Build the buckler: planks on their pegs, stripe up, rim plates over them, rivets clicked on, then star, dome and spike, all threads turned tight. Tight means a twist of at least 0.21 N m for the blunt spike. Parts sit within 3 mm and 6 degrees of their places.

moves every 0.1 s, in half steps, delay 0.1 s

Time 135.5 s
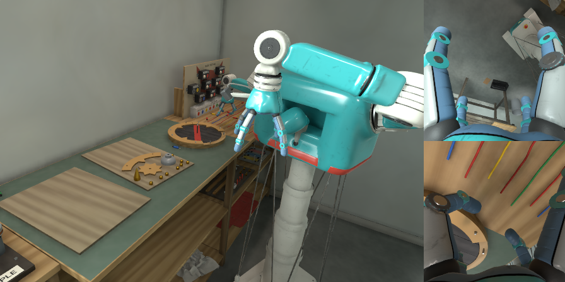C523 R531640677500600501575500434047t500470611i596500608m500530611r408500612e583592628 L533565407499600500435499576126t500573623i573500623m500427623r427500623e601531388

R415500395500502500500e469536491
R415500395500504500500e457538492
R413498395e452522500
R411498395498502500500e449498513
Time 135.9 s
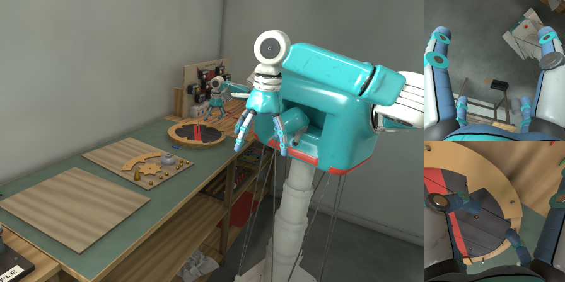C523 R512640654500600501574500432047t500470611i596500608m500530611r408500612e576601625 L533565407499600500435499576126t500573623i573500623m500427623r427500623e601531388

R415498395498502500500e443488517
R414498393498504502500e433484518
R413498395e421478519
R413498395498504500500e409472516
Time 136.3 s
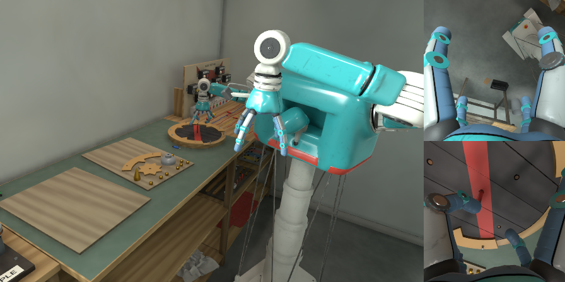C523 R493640632500600500573500431047t500470611i596500608m500530611r408500612e563599629 L533565407499600500435499576126t500573623i573500623m500427623r427500623e601531388

R415500395e398474507
R415500395500504500500e392470499
R415498397e388478486
R413496397498504502500
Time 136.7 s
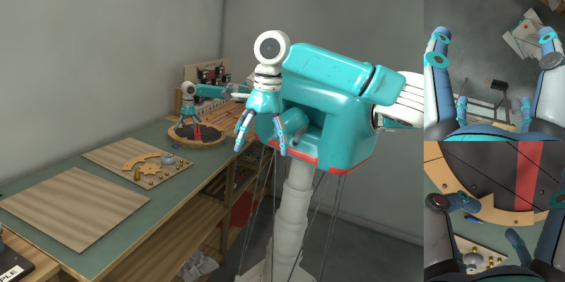C523 R474640609501600500571500430047t500470611i596500608m500530611r408500612e542593631 L533565407499600500435499576126t500573623i573500623m500427623r427500623e601531388

R413498397498504502500
R415498397500504500500
R415496397500504500500
R413496397e402514416
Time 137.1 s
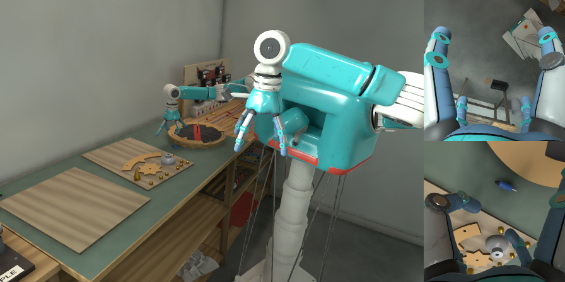C523 R455640586501600500569500428047t500470611i596500608m500530611r408500612e517593621 L533565407499600500435499576126t500573623i573500623m500427623r427500623e601531388

R413498397498502502500e409518406
R422498406498502502500
R433502420498502502500
R451520440500502502500
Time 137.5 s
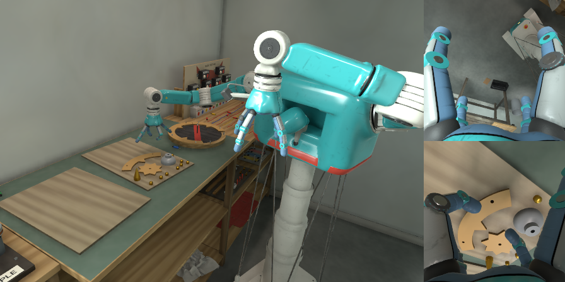C523 R436641564501600500568500427047t500470611i596500608m500530611r408500612e497595602 L533566407499600500435499576126t500573623i573500623m500427623r427500623e601531388

R466542459
R482544481
R495536494
R502520500
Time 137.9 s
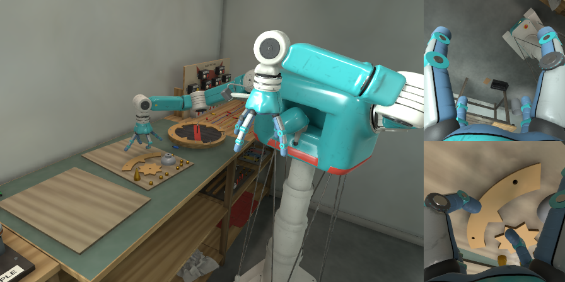C523 R428648554501600501567500426047t500470611i596500608m500530611r408500612e491597590 L533566407499600500435499576126t500573623i573500623m500427623r427500623e601531388

hold
hold
hold
hold
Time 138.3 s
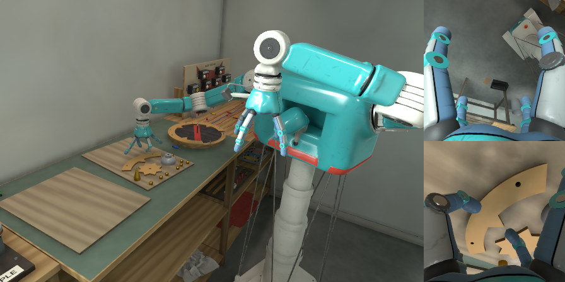C523 R428651554500600500567500426047t500470611i596500608m500530611r408500612e491598590 L533565407499600500435499576126t500573623i573500623m500427623r427500623e601531388

R502496502
R502496504
hold
R502496502
hold
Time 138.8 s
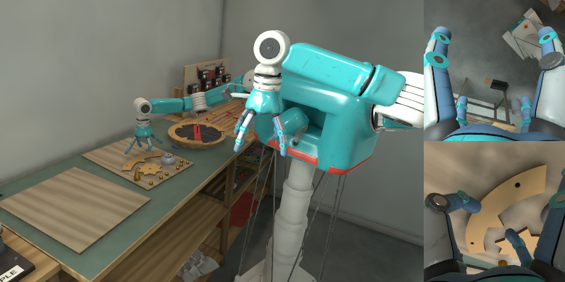C523 R428651555500600500567500426047t500470611i596500608m500530611r408500612e492598590 L533565407499600500435499576126t500573623i573500623m500427623r427500623e601531388

hold
R502512500498502500500
R502528500
R502540500498500498500
R502544500498500498500
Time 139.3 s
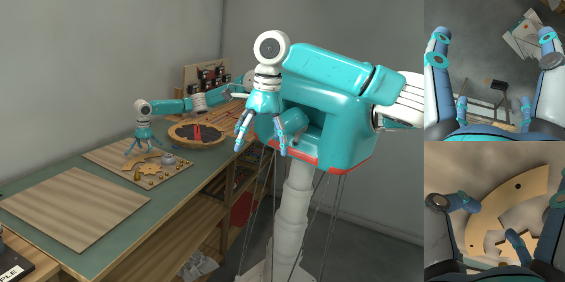C523 R429654554500600500567500425047t500470611i596500608m500530611r408500612e492599590 L533565407499600500435499576126t500573623i573500623m500427623r427500623e601531388

R500538500
R502528500
R502514500498500502500
Rr496500496
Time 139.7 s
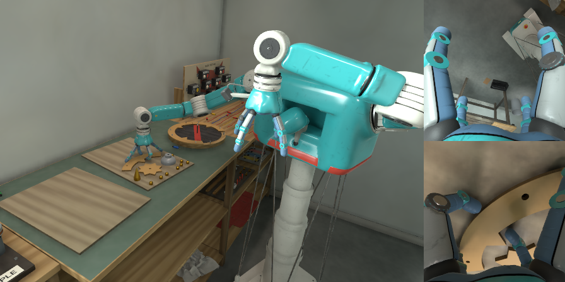C523 R429662554501600499567498425047t500470611i596500608m500530611r408500612e493602588 L533565407499600500435499576126t500573623i573500623m500427623r427500623e601531388

R502498502500500500500i499500501r495500496
Rr498500498
Rt500502500i499500500m500496500r497500497
Rt500509500
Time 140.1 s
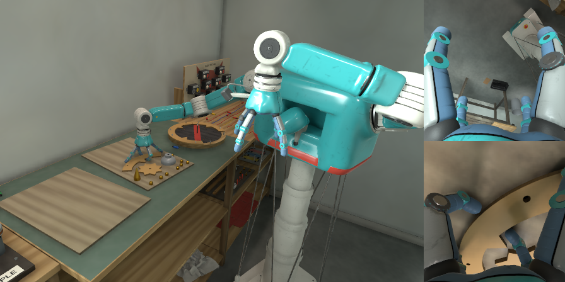C523 R429663554501600498567498425046t500470611i596500609m500530611r406500611e493602588 L533565407499600500435499576126t500573623i573500623m500427623r427500623e601531388

Rm500496500
Rt500506500i501500499m500496500
Rt500499500m500498500
Rt500502498i501500499m500492497r498500498
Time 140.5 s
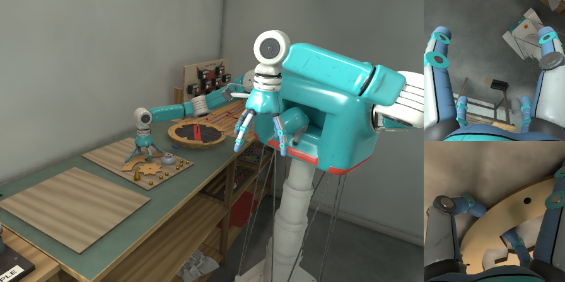C523 R429663554501600498567498425037t500476611i594500611m500527611r407500612e493602588 L533565407499600500435499576126t500573623i573500623m500427623r427500623e601531388

Rt500506496i498500501m500488494r501500501
Rt500508496i495500504m500487493r503500503
R500496500t500508496i494500505m500487493r505500504
R500484500i493500505r506500504
R502466502500498500500r506500505e501496508
R511444507502488502500i494500504
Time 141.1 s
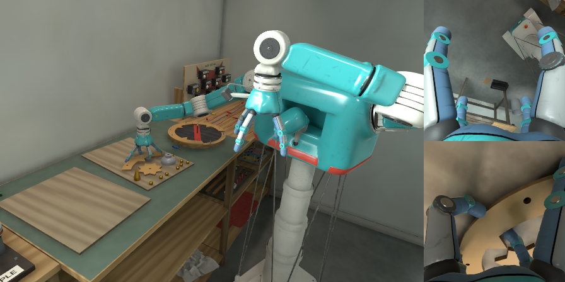C523 R429661554501600499567498426035t500477611i591500613m500526611r409500613e493602588 L533565407499600500435499576126t500573623i573500623m500427623r427500623e601531388

R523432514502476502500
R538448525502460500500
R551476534500448500500
R560490539500438500500
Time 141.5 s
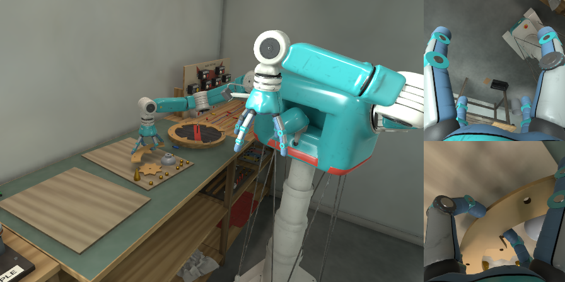C523 R435650558500600500582500442035t500477611i590500614m500526611r409500613e495598596 L533565407499600500435499576126t500573623i573500623m500427623r427500623e601531388

R566494542500430498500e546482566
R568494544500426498500
R568496544500426498500
R568496544500426498500
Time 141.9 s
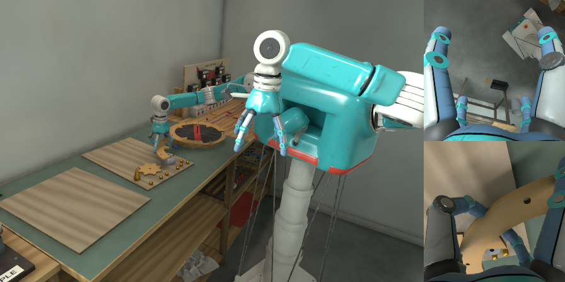C523 R448649567500600500600500491035t500477611i590500614m500526611r409500613e504594610 L533565407500600500435499576126t500573623i573500623m500427623r427500623e601531388

R568496544500426500500
R568494544500426500500
R568494544500426498500e556466547
R568496544500426498500
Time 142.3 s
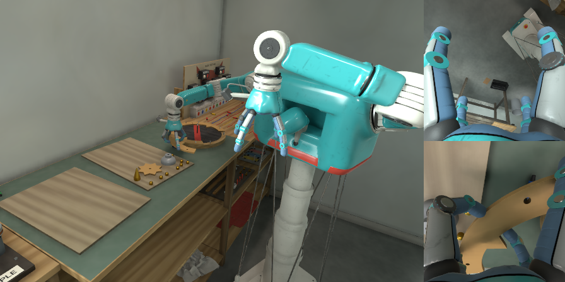C523 R463649577500600500590500544035t500477611i590500614m500526611r409500613e515585623 L533565407500600500435499576126t500573623i573500623m500427623r427500623e601531388

R568496544500426498500
R568496546500426498500
R568496544500426498500
R568496544500426500500
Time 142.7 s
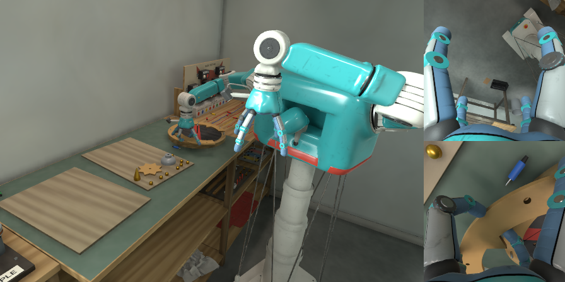C523 R477648587500600500553500585035t500477611i590500614m500526611r409500613e528577632 L533565407500600500435499576126t500573623i573500623m500427623r427500623e601531388

R568496546500426500500e582494523
R568496546500426498500e598526516
R568494546500426498500e603534507
R568494546502426500500e604526501
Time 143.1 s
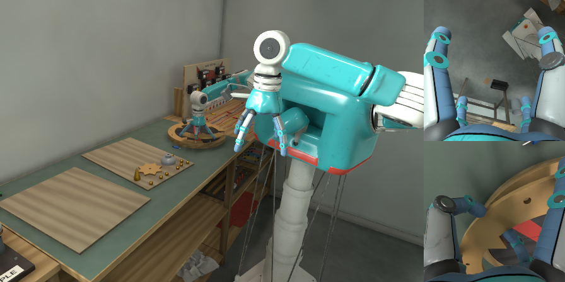C523 R492648596500600500501500600035t500477611i590500614m500526611r409500613e546575637 L533565407500600500435499576126t500573623i573500623m500427623r427500623e601531388

R568496544502426500500e602524493
R566496542500428498500e597524485
R560496541500432498500e591522480
R549498534500444498500e571518480
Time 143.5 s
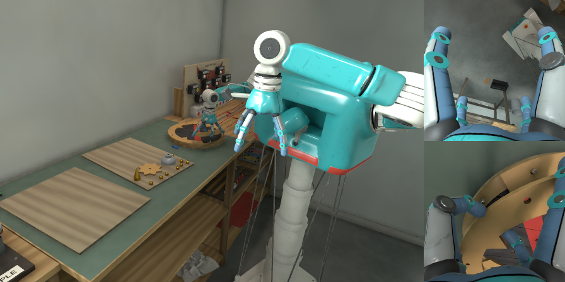C523 R506647606500600500451500587035t500477611i590500614m500526611r409500613e568581636 L533565407499600500435499576126t500573623i573500623m500427623r427500623e601531388

R536502525500458500500e551514482
R521512516502476500500e532526481
R511520507502488500500e518536480
R504516502e507526487
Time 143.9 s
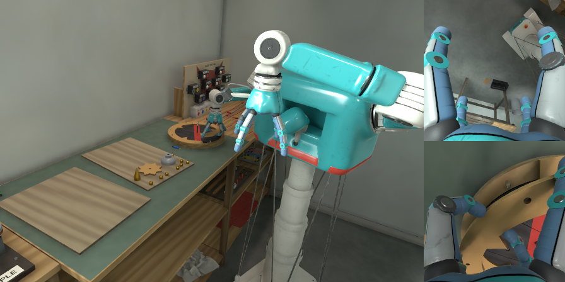C523 R513649610500600501429500571035t500477611i590500614m500526611r409500613e581585631 L533565407499600500435499576126t500573623i573500623m500427623r427500623e601531388

Re502510496
hold
hold
hold
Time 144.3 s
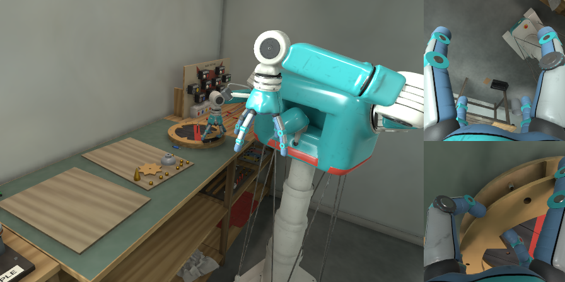C523 R513651611500600501429500570035t500477611i590500614m500526611r409500613e582588630 L533565407499600500435499576126t500573623i573500623m500427623r427500623e601531388

hold
R500498500
hold
R498498500
hold
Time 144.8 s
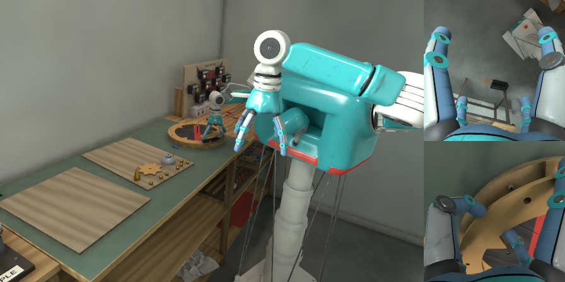C523 R513651610500600501429500570035t500477611i590500614m500526611r409500613e582588630 L533565407499600500435499576126t500573623i573500623m500427623r427500623e601531388

R500498500
hold
R502498500
R506500499e505508493
R510500497498498498500e511516489
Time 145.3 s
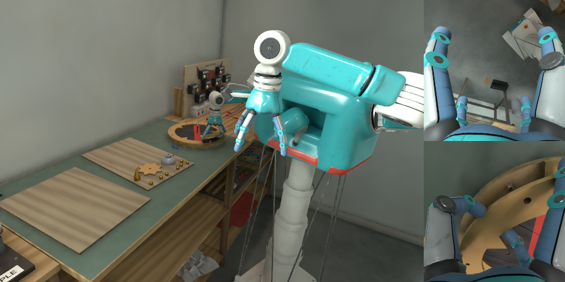C523 R513651610500600501429500570035t500477611i590500614m500526611r409500613e582589630 L533565407499600500435499576126t500573623i573500623m500427623r427500623e601531388

R510502497e513518487
R510502497e513516487
R510502497e513516487
R510502497e511516487
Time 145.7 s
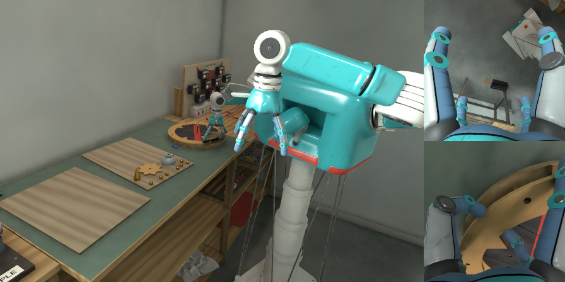C523 R515652610501600499428501569035t500477611i590500614m500526611r409500613e584592627 L533565407499600500435499576126t500573623i573500623m500427623r427500623e601531388

R510504499500498500500e511516487
R506506499e507518487
R502508500e503520488
R500510500e499514492
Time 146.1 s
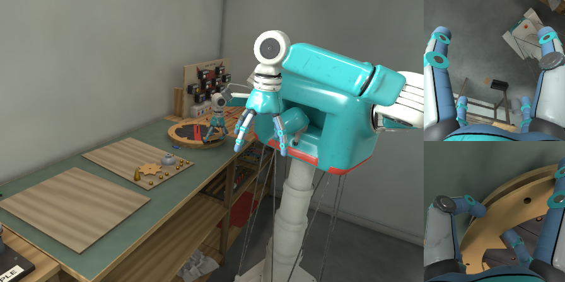C523 R517653609501600499428501569035t500477611i590500614m500526611r409500613e587595624 L533565407499600500435499576126t500573623i573500623m500427623r427500623e601531388

R500510500e499508494
R500508500
R502508500
R502510500
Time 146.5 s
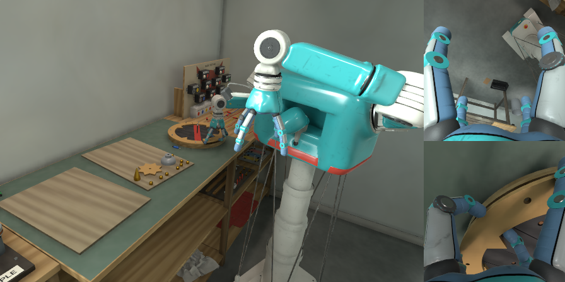C523 R517656609501600500428501569035t500477611i590500614m500526611r409500613e587598623 L533565407499600500435499576126t500573623i573500623m500427623r427500623e601531388

R500510500
R500508500
hold
hold
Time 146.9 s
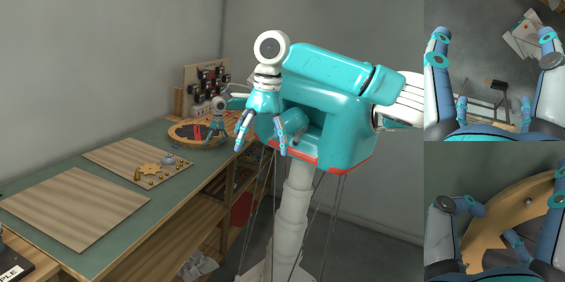C523 R517658609501600499428501569035t500478610i590500614m500526611r409500613e587598622 L533565407499600500435499576126t500573623i573500623m500427623r427500623e601531388

Ri496500503r504500503
Rt500503498i498500502m500493497r502500502
Rt500499500i499500500m500499500r501500500
Rt500498500i500500499m500501500
Rt500497500i497500502m500503500
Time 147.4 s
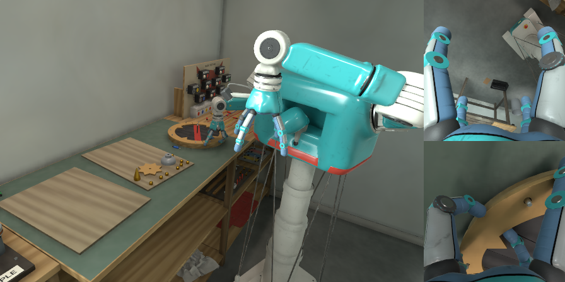C523 R517658609501600500428501569036t500477611i591500613m500527611r409500613e587599622 L533565407499600500435499576126t500573623i573500623m500427623r427500623e601531388

Rt500496500i496500503m500503500r501500501
R500500502i496500503
Ri502500498m500502500
Rm500501500r499500499
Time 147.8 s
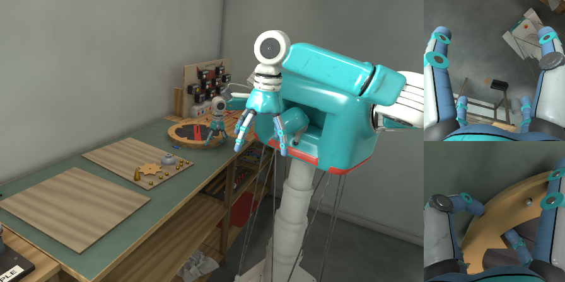C523 R517658609501600499427501569043t500473611i587500616m500530612r410500614e587598623 L533565407499600500435499576126t500573623i573500623m500427623r427500623e601531388

Ri503500497m500499499r499500499
Rr498500499
R500492500i503500497r499500499
R500478500i503500497r498500498
R500464500i503500496r499500500
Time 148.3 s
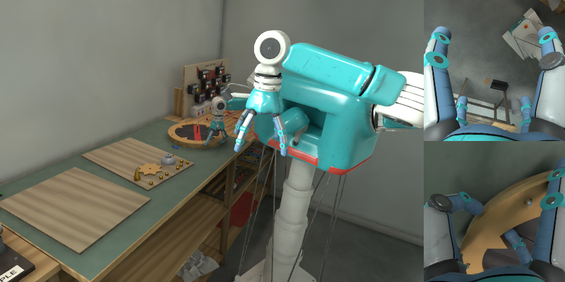C523 R517658609501600499427501569044t500472611i588500615m500530611r409500613e587598623 L533565407499600500435499576126t500573623i573500623m500427623r427500623e601531388

R500452500t500498500i505500496r498500498
R500440500r497500498e499482512
R502428500r497500497
R502434500t500499500r497500497
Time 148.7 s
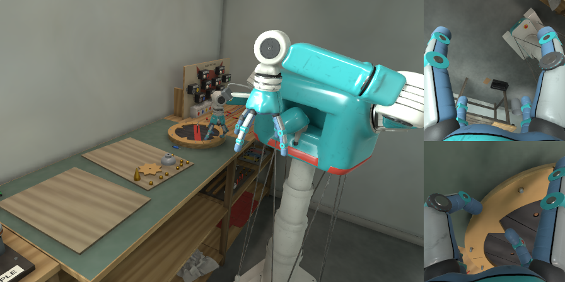C523 R517648609501600500428501569045t500471611i589500615m500530611r409500613e587594625 L533565407499600500435499576126t500573623i573500623m500427623r427500623e601531388

R500452500i504500497r497500497
R500472500500500502500r498500498
Rm500500501r498500498
Ri503500497
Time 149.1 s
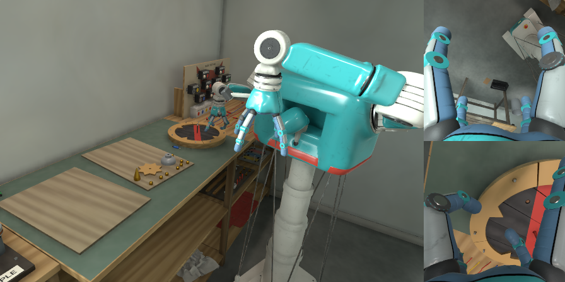C523 R517638609500600500427500569046t500470611i592500613m500530611r409500613e586590628 L533565407499600500435499576126t500573623i573500623m500427623r427500623e601531388

Ri503500497
Ri503500497r492500493
Rt500497503i502500498m500503502r494500495
R500498500t500488509i497500502m500512508r501500500
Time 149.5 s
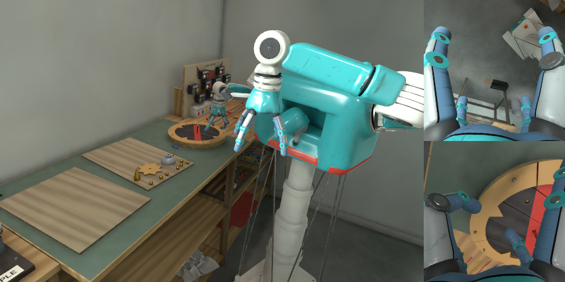C523 R517637609500600500427500569046t500470611i592500612m500530612r408500612e586590628 L533565407499600500435499576126t500573623i573500623m500427623r427500623e601531388

Rt500475513i488500508m500528513r512500508
Rt500467510i483500509m500535510r519500511
Rt500469504i486500507m500531504r516500508
Rt500480499m500519499
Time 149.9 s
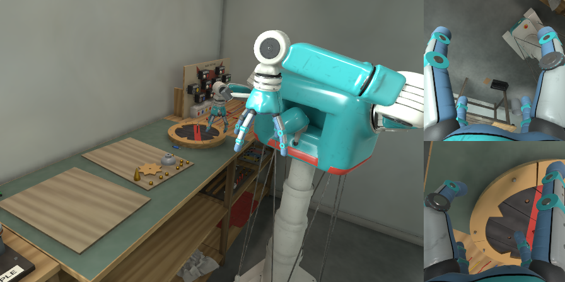C523 R517638609500600500428500569104t500442624i578500621m500559625r421500621e586590628 L533565407499600500435499576126t500573623i573500623m500427623r427500623e601531388

hold
Rt500496499
Rt500499500i499500500m500500499r501500500
R494498497t500511500i491500500m500491500r510500500
